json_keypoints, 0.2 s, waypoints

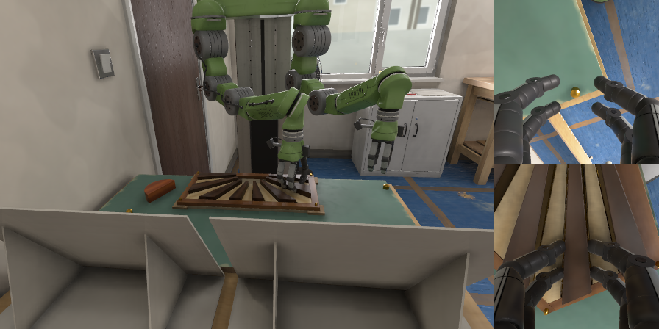R 482 135 54, 1 2 -100, -87 49 0, 21, tips 19 -19 146, 18 19 146, -18 22 147, -18 -23 147. L 415 406 94, 1 0 -100, -91 42 -1, 38, tips 18 27 147, 18 -27 147, -18 -27 146, -18 27 147. Base. Camera 1261 111 472, -90 -14 -41, -13 99 -4
{"right": {"points": [480.5, 132.1, 173.5, 500.1, 124.5, 53.6, 464.0, 144.6, 53.5], "thumb": [19.0, -18.5, 146.1], "index": [18.4, 18.8, 145.9], "middle": [-18.4, 22.2, 146.7], "ring": [-18.4, -22.7, 146.7]}, "left": {"points": [413.8, 406.2, 213.9, 388.1, 418.3, 93.7, 441.0, 393.7, 94.0], "thumb": [18.2, 27.0, 146.7], "index": [18.4, -27.3, 146.7], "middle": [-18.4, -27.5, 146.4], "ring": [-18.4, 27.4, 146.8]}, "base": [0.0, 0.0, 0.000]}

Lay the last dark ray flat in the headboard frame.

{"right": {"points": [480.1, 131.5, 171.5, 501.8, 122.8, 51.5, 461.4, 145.3, 51.5], "thumb": [19.0, -21.8, 146.2], "index": [18.4, 20.9, 146.0], "middle": [-18.4, 24.9, 146.8], "ring": [-18.4, -25.9, 146.9]}, "left": {"points": [414.1, 406.2, 213.8, 388.7, 418.3, 93.6, 441.0, 394.0, 93.9], "thumb": [18.2, 26.8, 146.2], "index": [18.4, -27.2, 146.7], "middle": [-18.4, -27.9, 147.2], "ring": [-18.4, 27.4, 147.1]}, "base": [0.7, -0.1, 0.000]}
